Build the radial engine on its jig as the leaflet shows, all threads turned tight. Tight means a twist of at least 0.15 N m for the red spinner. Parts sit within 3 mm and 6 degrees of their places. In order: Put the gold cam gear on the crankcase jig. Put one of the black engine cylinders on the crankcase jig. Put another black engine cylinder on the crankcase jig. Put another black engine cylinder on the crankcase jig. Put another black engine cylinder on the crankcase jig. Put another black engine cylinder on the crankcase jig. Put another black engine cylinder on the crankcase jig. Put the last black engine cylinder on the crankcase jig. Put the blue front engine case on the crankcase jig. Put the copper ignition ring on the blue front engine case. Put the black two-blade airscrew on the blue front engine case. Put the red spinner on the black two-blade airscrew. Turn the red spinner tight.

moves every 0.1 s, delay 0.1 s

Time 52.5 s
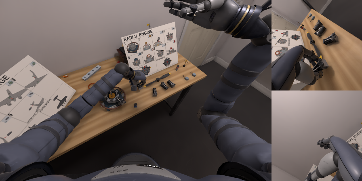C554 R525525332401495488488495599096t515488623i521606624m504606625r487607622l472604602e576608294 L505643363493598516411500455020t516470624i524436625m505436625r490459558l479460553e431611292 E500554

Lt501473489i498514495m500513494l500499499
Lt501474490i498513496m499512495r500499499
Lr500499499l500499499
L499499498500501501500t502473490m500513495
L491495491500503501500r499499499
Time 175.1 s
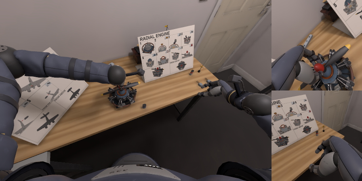C554 R583615331449579535557500582021t515522624i515572625m507543574r490540566l479539560e628591222 L480626346499600500503500400019t515470624i524437625m505436625r490460562l479461556e404553308 E500554

L500500500500554499500t504462482i497519493m500519492r500500497l501499498
L500500500499545499500t504461481i497520492m500519491r500500497l500500498e479483485
L501500499499539500500t504462482m500518492l500500498e495475494
L501500499500535500500t503465484i497518493m500517492r500499497l500500498
L501499500500529499500e507475501
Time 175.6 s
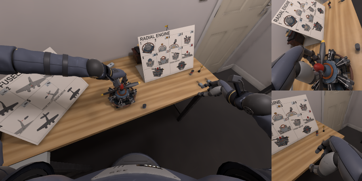C554 R583614331450579535557500582021t515522624i515572625m507543574r490540566l479539560e629591222 L479625346499600500427499432018t516470624i524437625m504437625r490460559l479460553e395541301 E500554

L501499500500523499500t502467486i498517494m502515493l500499498
L501499500500521500500t502469486i497516494r499499499e500504501
L501499500500522500500t502470487i497515495m500514494e491525498
L501499499499523500500t502471488i496514495r499499499l500499499e491535498
L501499499499527500500i497513495m499513494r500499499
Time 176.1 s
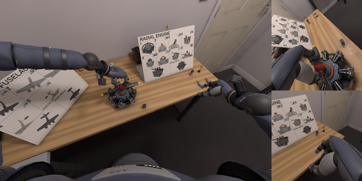C554 R583615331450579535557500582021t515522624i515572625m507543574r490540566l479539560e629592221 L479626346500600500404500473019t516470624i524437625m505437625r490458556l478458551e395547301 E500554

L501499499500533500500t502472489
L501499499500535500500t501471488r500499499
L501499500500542500500t502470488i497515495m501514494
L501499500500551500500t502468487e535513521
L501499499500557501500
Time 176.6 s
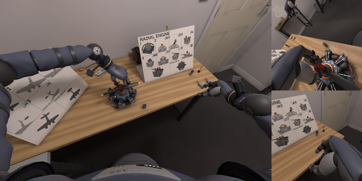C554 R583615331450579535557500582021t515522624i515572625m507543574r490540566l479539560e629591221 L479626346501600500409500541019t516470624i524437625m506437625r490457556l478458550e404559307 E500554

L501499499500558501500e551505523
L501500499500558501500
L501500498500558501500t501470488e554497517
L501499499500551502500
L501499499501541502500
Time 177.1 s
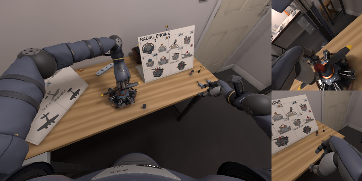C554 R583615331450579535557500582021t515522624i515572625m507543574r490540566l479539560e628591221 L480626346501600500490501600019t516471624i524437625m506437625r490457556l478458550e429560316 E500554

L500499499501526501500
L500499499501511501500t501471488i497514495m499513494
L500499499501503502500
hold
Lt500473490i498512496m500511495
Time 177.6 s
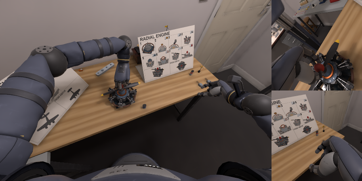C554 R583615331450579535557500582021t515522624i515572625m507543574r490540566l479539560e629591221 L480626346501600500514500599019t516471624i524437625m505437625r490457556l478458550e434560317 E500554

L501499499501499501500t500488496i499506498m500505498
L501499499501498501500t500501500i500499500m500499500
L500499499501497500500t500502500i500498500m500498500
L500498499500496500500t500502500i500497500m500497500
L500498500500486501500t500503500i500496500m500496500e491497498
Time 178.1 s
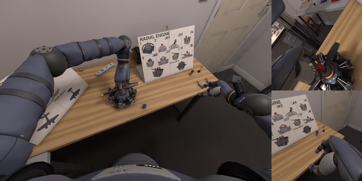C554 R583615331449579535557500582021t515522624i515572625m507543574r490540566l479539560e628591221 L480626346501600499507500600026t516475625i524434625m505435625r490457556l478458550e433560317 E500554

L500498500501474501500t500505500i500494500m500494500r500501502l500501501
L498498500501461501500t499504500i499496500r500502506l501502505
L498499500500451500500t499502500m501497500r500501504l500502504e458501489
L498501500500445499500t499500500r500502504l501502506
L499500500500443499500t500499500r500501505e449497481
